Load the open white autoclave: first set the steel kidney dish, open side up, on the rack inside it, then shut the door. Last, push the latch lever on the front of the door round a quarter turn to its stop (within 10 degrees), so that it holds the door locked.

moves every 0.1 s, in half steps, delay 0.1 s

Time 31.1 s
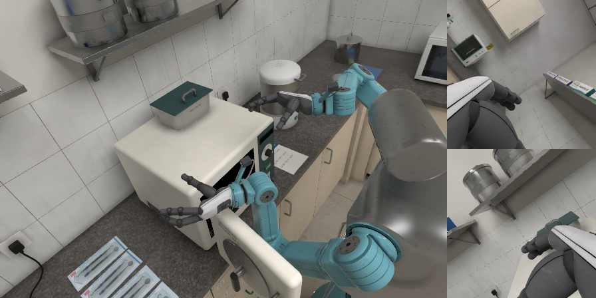C541 R515619414418515445443490582096t515488623i521606624m504606625e602637480 L453633360407483531532500595096t515512623i521394624m504394625e515714359

hold
R503500511494500497500t500506501i500494501m500494500
R508502527486502495500t500511501i500489501m500488500
R514504552470504491500t500511501i500488501m500488500
R524508577454506485500t500512500i500488500m500488500
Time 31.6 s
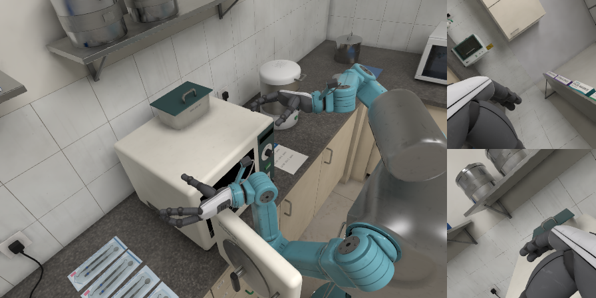C541 R516619418418513444444498583086t515496624i521597626m504598625e604638481 L453633360407483531532500595096t515512623i521394624m504394625e515714359

R530510597443508482500t500512500i500489500m500488500
R536510605437508482500t500512500i500489500m500488500
R539510608433510484500t500512500i500489500m500488500
R539510608432510485500t500511500i500489500m500488500e581534521
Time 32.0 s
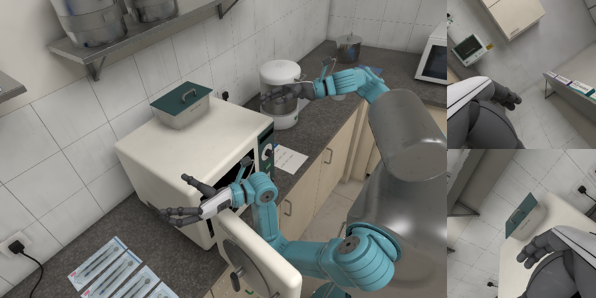C541 R522621438416500446450539578058t515510624i521583626m504583625e617646488 L453633360407483531532500595096t515512623i521394624m504394625e515714359

R540512606432512488500t500503500i500498500m500499500
R540514606433514489500t501515497i500490498m500495498
R539520605432514491500t500502500i500497500m500497500
R537526603432514491500i500498500m500499500
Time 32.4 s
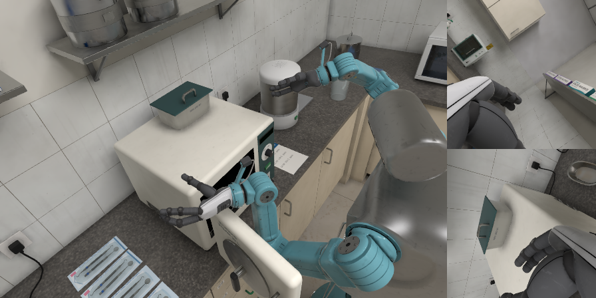C541 R530623461411483459461576552036t516522623i521572625m504575624e633654491 L453633360407483531532500595096t515512623i521394624m504394625e515714359

R534536601432514491500t501511498i500492498m500495499
R530544597433514492500t500499500i500501500m500499500
R523556590432514494500
R514568582431514495500
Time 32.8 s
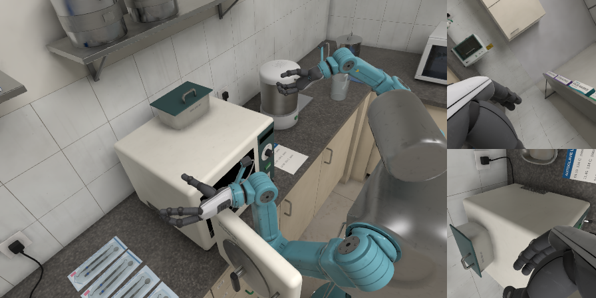C541 R537631483406473479470595512030t516526623i521569625m504572624e646661491 L453633360407483531532500595096t515512623i521394624m504394625e515714359

R505578571431514498500
R499586559432512499500e531530491
R495590550431514504500
R491592541431516506500
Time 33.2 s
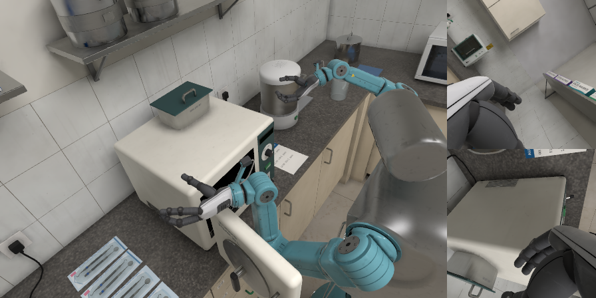C541 R538647498405469503470589467037t515521624i521573625m504573625e653668490 L453633360407483531532500595096t515512623i521394624m504394625e515714359

R490592534432518508500
R488586530434520509500
R487582526434520512500
R488580524435522513500
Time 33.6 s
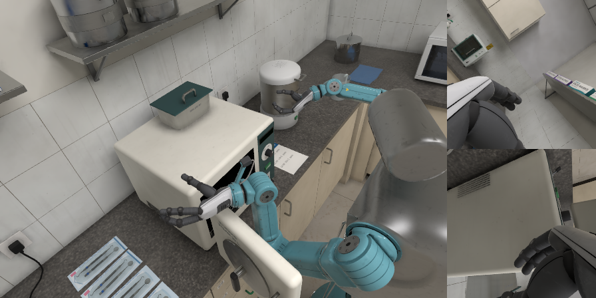C541 R536666506409471531458562434037t515521624i521573625m504573625e657675488 L453633360407483531532500595096t515512623i521394624m504394625e515714359

R488578524435524513500
R487574523435526513500
R487570520435526513500
R486566517435526513500
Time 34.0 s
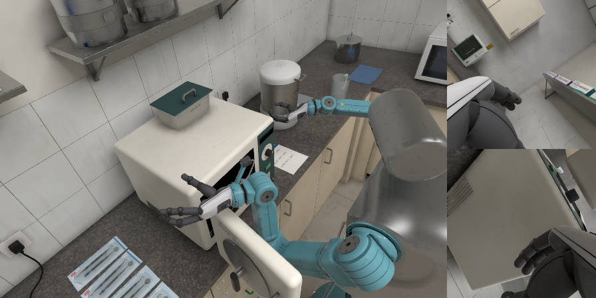C541 R534682512420484557440521423037t515521624i521573625m504573625e656685485 L453633360407483531532500595096t515512623i521394624m504394625e515714359

R486562517437526515500
R488562519438528516500
R489560520438528516500
R491558519437528518500
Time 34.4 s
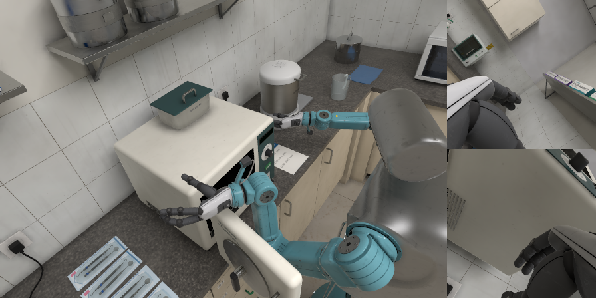C541 R531697517433507574426480436037t515521624i521573625m504573625e652694482 L453633360407483531532500595096t515512623i521394624m504394625e515714359

R491556519437530518500
R491558519437530515500
R492556520440530515500
R494556519440530515500
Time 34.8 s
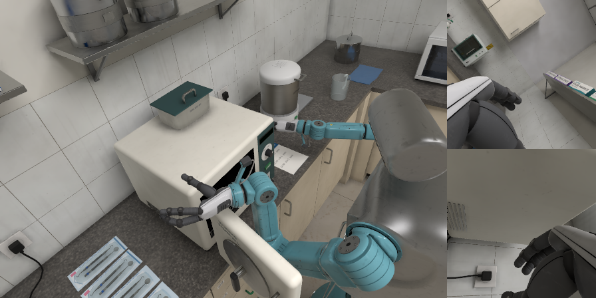C541 R530710521447535577420448469037t515521624i521573625m504573625e647703479 L453633360407483531532500595096t515512623i521394624m504394625e515714359

R495554517442528515500
R495548514449526513500
R496540513458522510500
R498532511466518507500
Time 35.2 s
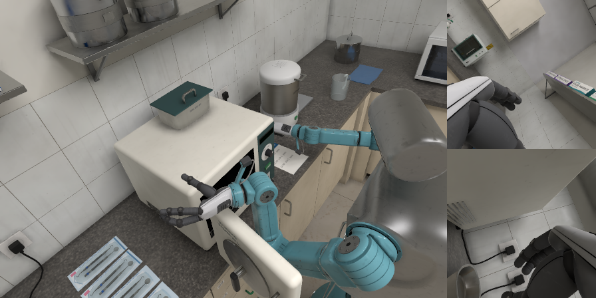C541 R529721524457560568424436508037t515521624i521573625m504573625e640709475 L453633360407483531532500595096t515512623i521394624m504394625e515714359

R499522507473514505500
R499514504483510503500
R499506501490506502500
R499502501
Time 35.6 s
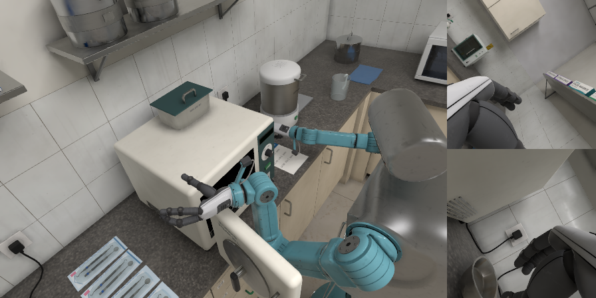C541 R529726525461569560428436526037t515521624i521573625m504573625e637711473 L453633360407483531532500595096t515512623i521394624m504394625e515714359

hold
hold
R500502500
R495516509e494502500
R488534516e483508495
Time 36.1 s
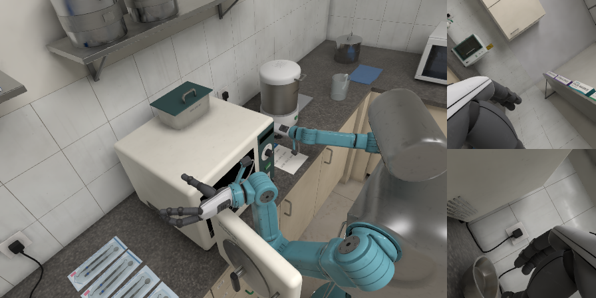C541 R529727526461570560428436527037t515521624i521573625m504573625e636711473 L453633360407483531532500595096t515512623i521394624m504394625e515714359

R481544526e470512488
R477548530501500501500e461514483
R478544532e458512483
R480540528
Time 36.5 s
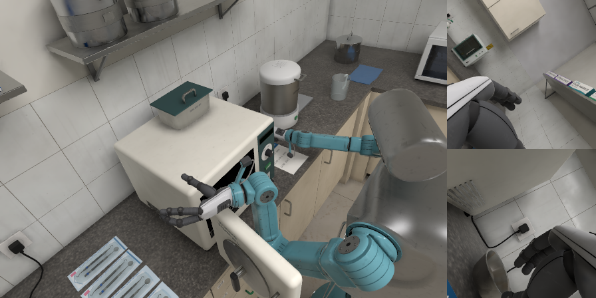C541 R525736531461569560428436527037t515521624i521573625m504573625e631713471 L453633360407483531532500595096t515512623i521394624m504394625e515714359

R482534525
R485528522
R488522519
R492516514
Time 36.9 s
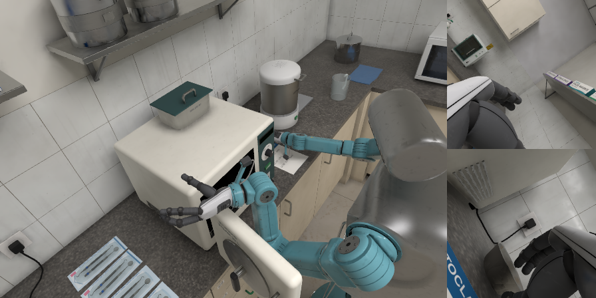C541 R521743537460569560428436527037t515521624i521573625m504573625e622715468 L453633360407483531532500595096t515512623i521394624m504394625e515714359

R495512509
R495508506
hold
hold
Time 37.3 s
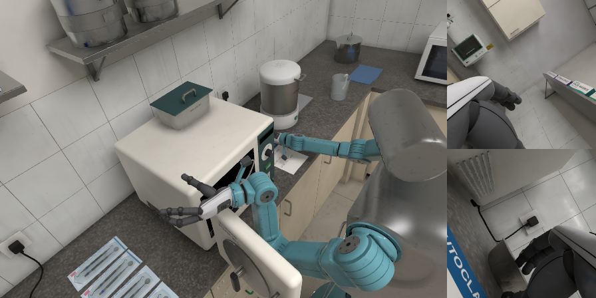C541 R520745538461569560428436527037t515521624i521573625m504573625e618715467 L453633360407483531532500595096t515512623i521394624m504394625e515714359

hold
Rt500504500i500495500m500496500
hold
Ri500495500m500496500
Rt500503500i500495500m500496500
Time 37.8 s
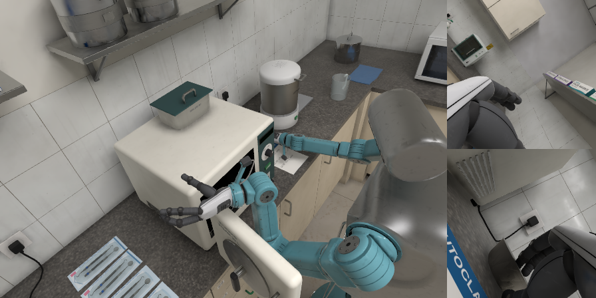C541 R520745538461569560428436527030t515524624i521569625m504569625e617715467 L453633360407483531532500595096t515512623i521394624m504394625e515714359

Rt500503500i500495500m500496500
Rt500503500i500495500m500496500
Rt500503500i500495500m500496500
Rt500503500i500495500m500496500
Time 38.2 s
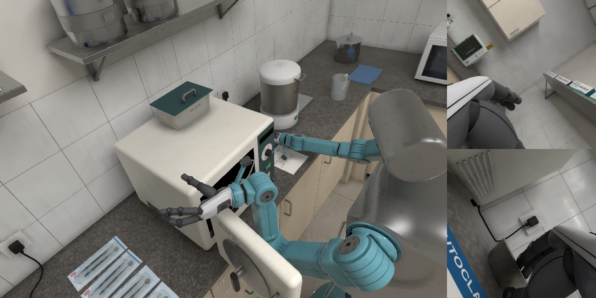C541 R520745538461569560428436527022t515527624i521563625m504565625e617715467 L453633360407483531532500595096t515512623i521394624m504394625e515714359

Rt500503500i500495500m500496500
Rt500504500i500495500m500496500
Rt500504500i500495500m500496500
Rt500504500i500494500m500495500
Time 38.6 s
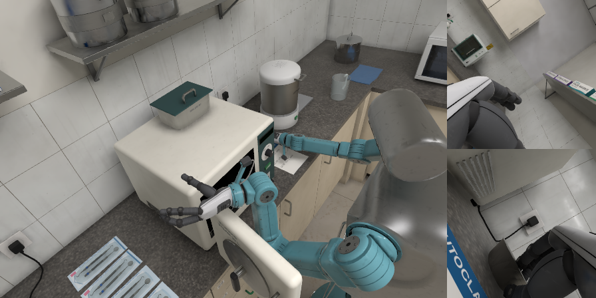C541 R520745538461569560428436527013t516531624i521557626m504560625e617715467 L453633360407483531532500595096t515512623i521394624m504394625e515714359

Rt499504500i500494500m500495500
Rt499504500m500495500
Rt500504500i500498499m500495500
Rt500504500m500496500
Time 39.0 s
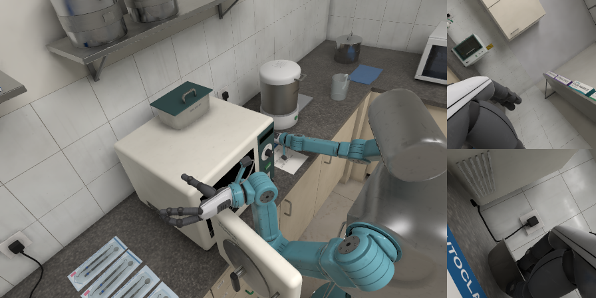C541 R520745538460569560428436527003t515535624i521552626m504554625e617715467 L453633360407483531532500595096t515512623i521394624m504394625e515714359

Rt501512496i499488496m500497498
Rt503526489i498479491m501492495
Rt505535481i497473486m501488493
Rm501489493
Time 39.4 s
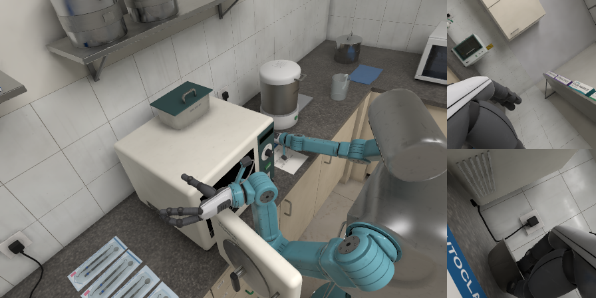C541 R520745538461569560428436527000t515537624i521551626m505553625e617715467 L453633360407483531532500595096t515512623i521394624m504394625e515714359

Rt505535481i497473485m500487493
hold
hold
R500496500 L500496500
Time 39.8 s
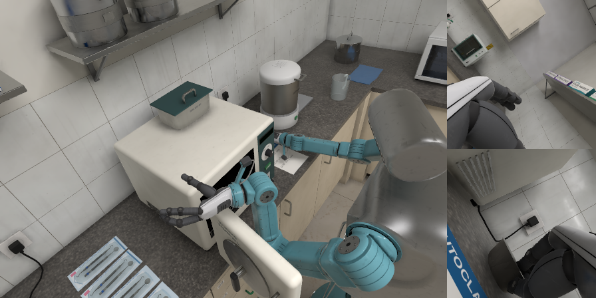C541 R520745538461569560428436527000t515537624i521550626m504552625e617715467 L453633360407483531532500595096t515512623i521394624m504394625e515714359

R501484501e498488496 L501484499e506486503
R501466501e493472488 L501470499e511470502
R501452499e491458486 L503454497e513456501
R501442499e495452490 L503446497e510448504
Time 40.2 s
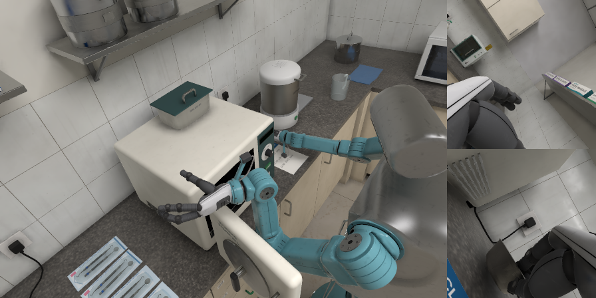C541 R520740539460569560428436527000t514537624i521550625m504552625e617712466 L453628360407482531532500595096t515512623i521394624m504394625e516710360

R500444500e497450494 L500446500e507446504
R500452500e494452492 L500452503e508452500
R500454500e493454490 L500454500e510454498
R500456500e493454490 L500458500e510456498
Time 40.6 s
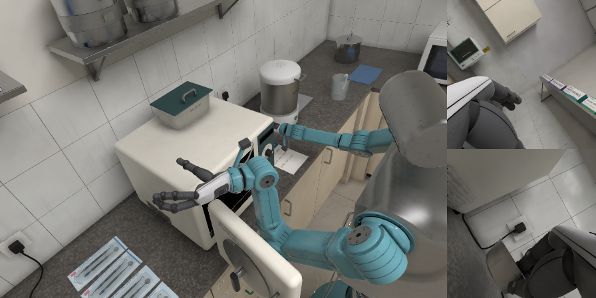C541 R520729538461569560428436527000t514537624i521550625m504552625e616702464 L454617360407482531532500595096t515512623i521394624m504394625e517699360

R500456500e494454492 L500460500e510458498
R499460499t507536481e494454492 L499460501e510458498
R500460500e493454493 L499458501e510458498
R500460500e491454492 L500460500e510458498
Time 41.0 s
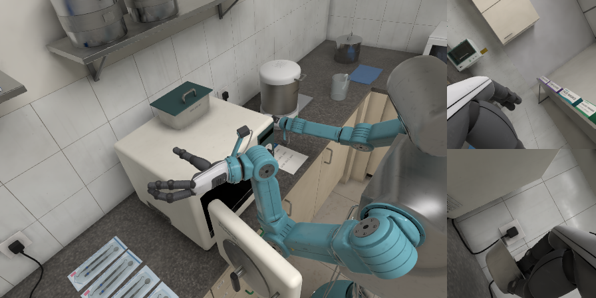C541 R520721538461569560428436527000t514537624i521550625m504552625e615692463 L453608360407483531532500595096t515512623i521394624m504394625e519690360

R500466500e488454489 L500468500e515464495
R500480500e487464488 L499482501e515476495
R500494500 Le510492498
hold
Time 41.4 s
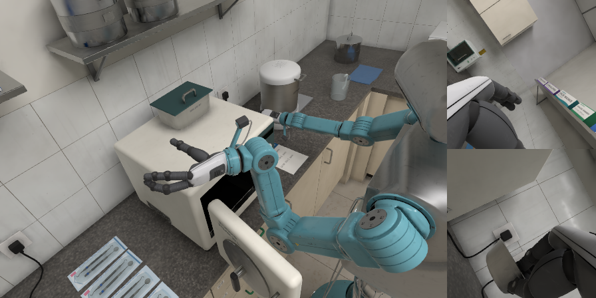C541 R520715539461569560428436527000t514537624i521550625m504552625e612682461 L453603360407483531532500595096t515512623i521394624m504394625e522683359

R500500500
hold
hold
R519496482501492501500 L497494503503500497500t500498501i500502501m500502500e493490502
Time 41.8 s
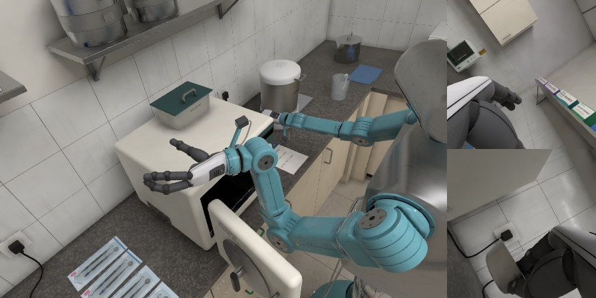C541 R520715538461569560428436527000t514537624i521550625m504552625e612682460 L453603360407483531532500595096t515512623i521394624m504394625e522683359

R538494462501484501500 L493488510507500496500t500496501i500505501m500505500e483480506
R562492443500474503500 L491476519510500493500e471464514
R574492432499464501500 L488466527512500490500t500494501i500506500m500505500e461448518
R581492431500460500500 L483452536512500490500t500494500i500505500m500505500e451430517
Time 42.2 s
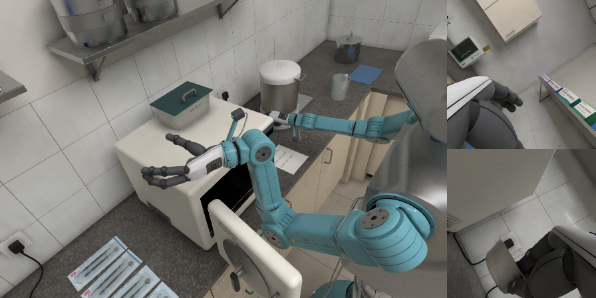C541 R529714530452569555426435517000t514537624i521550625m504552625e628685463 L451600363406485530532494595094t515508624i521400625m504398625e519679361

R584492434500458500500 L480442542510500490500t500495500i500505500m500505500e445420512
R590492436497458500500 L480438542t500496500i500505500m500505500e445418503
R596490439497460500500 L479438540t500495500i500505500m500505500e449422493
R500500500500500500500 L500500500500500500500t500495500i500505500m500505500
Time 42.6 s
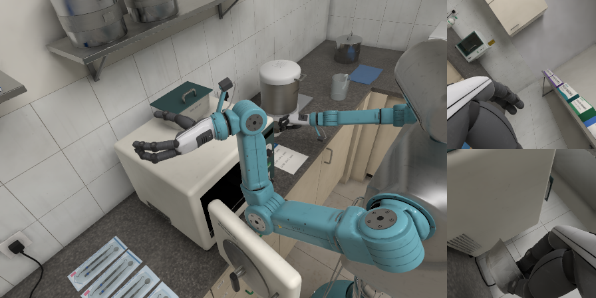C541 R547712516439569539424436495000t514537624i521550625m504553625e654676471 L448590370405488529531487594081t516502624i521407625m504405625e508663363

Lt500495500i500505500m500505500
Lt500495500i500505500m500505500
R502498504 L499500501t500495500i500505500m500505500
Rt508536481i497474486m501486492 Lt500495500i500505500m500505500
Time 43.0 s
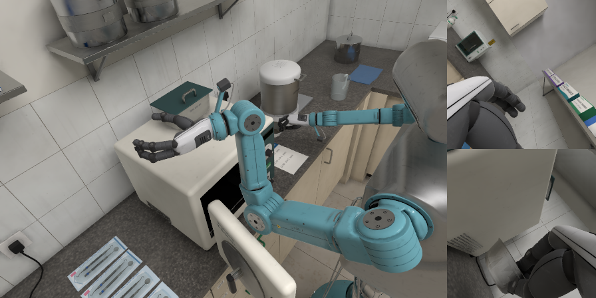C541 R544713517441569541423436498000t514537624i521550625m504553625e654676471 L447590370405489529531486594068t516495624i521413625m504411625e509663364

Lt500496500i500505500m500505500
Lt500496500i500505500m500505500
Lt500496500i500505500m500505500
Lt500496500i500505500m500505500
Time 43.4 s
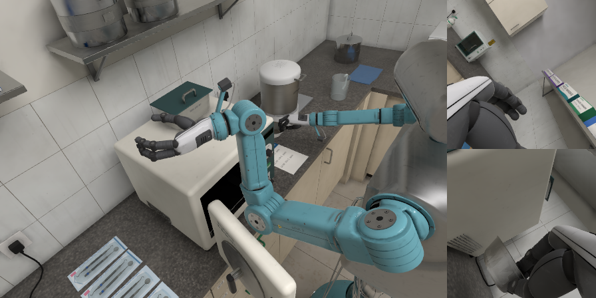C541 R544712517441569541423436498000t515537624i521549625m507553625e655676472 L447590370405488529531486594057t516490624i521419625m504417625e509663364

Lt500496500i500505500m500505500
Lt500496500i500505500m500505500
Rt508536481m498485491 Lt500496500i500505500m500505500
Lt500496500i500505500m500505500
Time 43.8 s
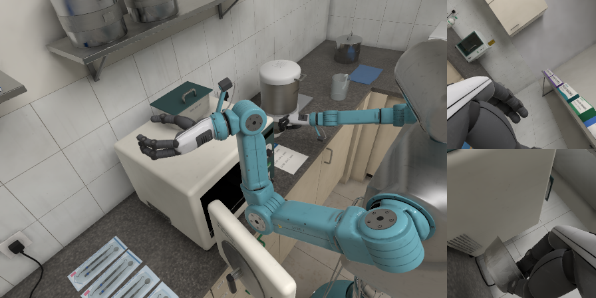C541 R544712517441569541423436498000t515537624i521549625m507553625e654676472 L448590370405488529531486594046t516486624i521425625m504423625e509663364

Lt500496500i500505500m500505500
Lt500496500i500505500m500505500
Rt509536481i497475487m501487492 Lt500496500i500505500m500505500
Lt500495500i500505500m500505500
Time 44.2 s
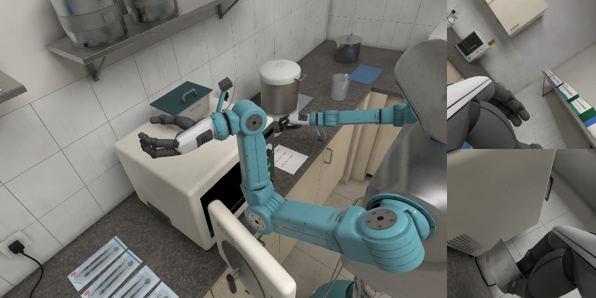C541 R544712517441569541423436498000t514537624i521550625m504552625e654676472 L448590370405488529531486594036t516481624i521431625m504429625e509663364

Lt500495500i500505500m500505500
Rm499486491 Lt500495500i500505500m500505500
Lt499495500i500505500m500505500
Lt499495500i500505500m500505500
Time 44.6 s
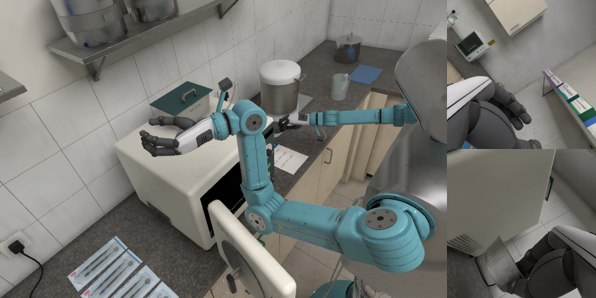C541 R544712517441569541423436498000t515537624i521549625m506552625e654676472 L448590370405488529531486594024t516475625i521438625m504436625e509663364

Lt500495500i500505500m500505500
Lt500495500i500505500m500505500
Lt500495500i500506500m500505500
Lt500495500i500506500m500505500
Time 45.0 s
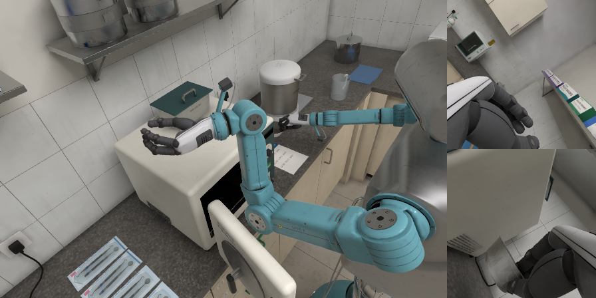C541 R544712517441569541423436498000t515537624i521549625m506552625e654676472 L448590370405488529531486594012t515469625i521444626m504442625e509663364

Lt500495500i500505500m500505500
Lt500495500m500505500
R508498494500496500500 Lt500495500m500504500
R525496485500490500500 Lt500494500
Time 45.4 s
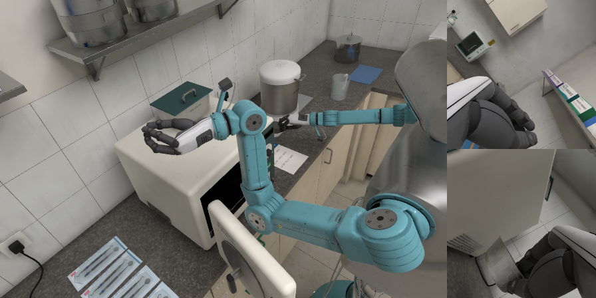C541 R544712517441569541423436497000t515537624i521549625m506552625e654676472 L448590370405488529531486594000t515464625i521449626m504448626e509663364

R547494470499482501500 Lt500494500
R571494457500474503500 L501500499t500496499i500503499m500502499
R586494449501468501500 Lt501489496i499508497m500504498
R592492443500466500500 Lt501493497i500506498m500502499
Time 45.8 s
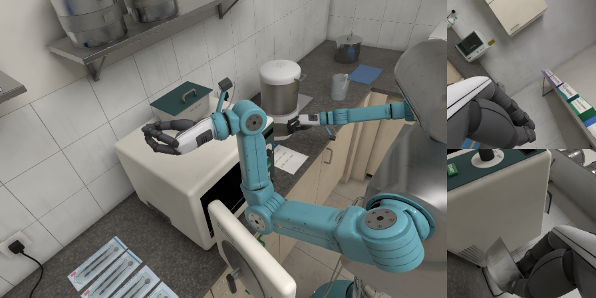C541 R555711510435569532425436486000t515537624i521549625m506552625e664671472 L448590370405488529531486594000t515459625i521449626m504450625e509663364

R590492439499464501500t509537480 Lt500497499i500502499m499500500
R584494434499462501500 Li500503499m500499500
R574496427500462500500 Lm500500499
R555498420500462500500 Lm500501500
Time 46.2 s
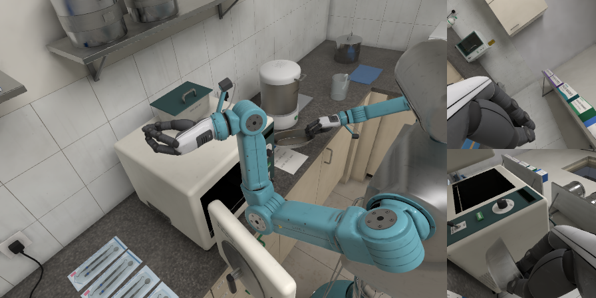C541 R573710496429569515431435468000t515537624i521549625m506552625e678659472 L448590370405488529531487594000t515459624i521449626m504450625e509663363

R533500413499462501500 Lm500501500
R507504405499460501500
R483504402499464499500
R460504405500468500500
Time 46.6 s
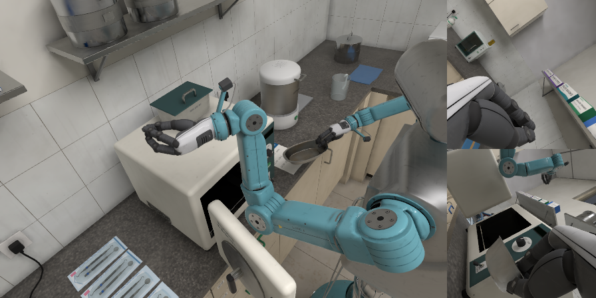C541 R578710477427569495442435450000t515537624i521549625m505552625e681653472 L448590370405488529531487594000t515459624i521449626m504451625e509663363

R445504410500476500500
R434506416500482500500
R425504422500488500500
R420502428
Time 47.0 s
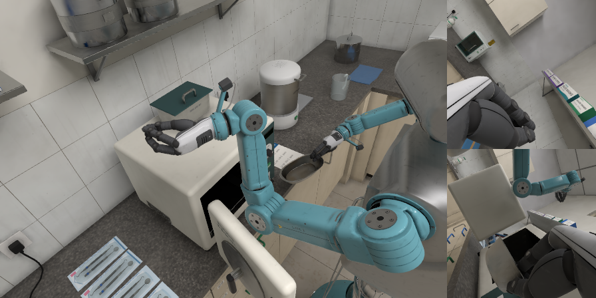C541 R566711458429569484450436441000t515537624i521549625m505552625e675661473 L448590370405488529531486594000t515459624i521449626m504451625e509663364

R416502432499502501500
R410502438499508501500
R408502444500512500500
R404500448500516500500
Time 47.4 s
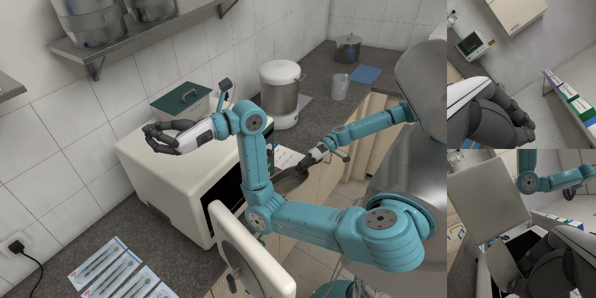C541 R548712444429569485449435443000t515537624i521549625m505552625e662670473 L448590370405488529531486594000t515459624i521449626m504451625e509663364

R402500452500520500500
R401500457500524500500
R398502462500526500500t510537480i497477488m500485491
R396500465499528501500
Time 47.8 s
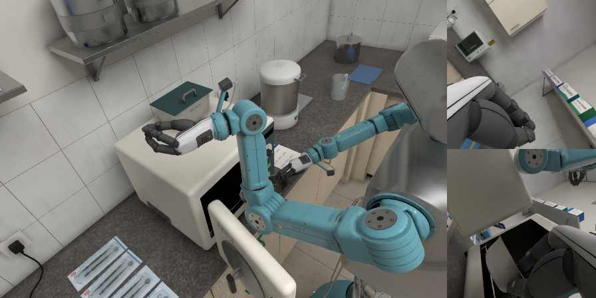C541 R527712434428569496442436451000t515537624i521549625m505552625e644677472 L448590370405488529531486594000t515459624i521449626m504451625e509663364

R394500472499532501500
R393500477500534500500i497475487m502489493
R395498486500536500500
R397498496500536500500
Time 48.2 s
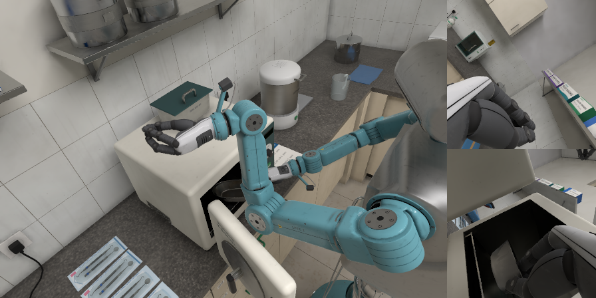C541 R505712429428569511433435465000t518537624i521550626m507550624e624685463 L448590370405488529531486594000t515459624i521449626m504451625e509663364

R407500506500536500500m497486491e416514429
R417502515500534500500e424506432
R427506522500530500500
R439512525500526500500m500490494
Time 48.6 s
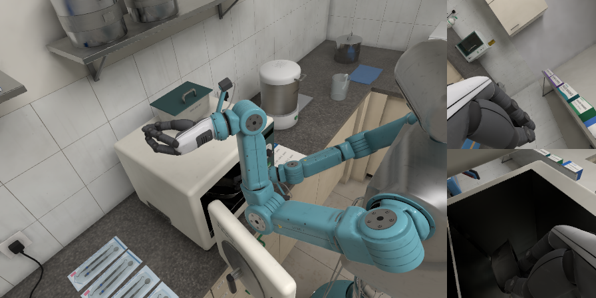C541 R485712431433569528426435482000t518537624i521550626m504550624e606688449 L448590370405488529531486594000t515459624i521449626m504451625e509663364

R450520524500524500500
R464530524500520500500t506537479m501492495e459488459
R477534519500514500500e467482477
R486532515500508500500e476484488
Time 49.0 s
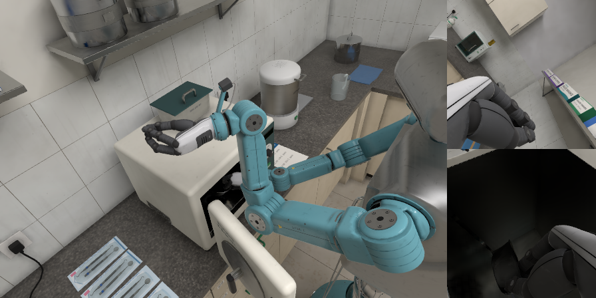C541 R476716436438569538424435493000t518537624i521550626m504550624e595687437 L448590370405488529531486594000t515459624i521449626m504451625e509663364

R493528507e484488493
R499520504e490492499
R501512501t505537480m501491495e494494500
Re497498500
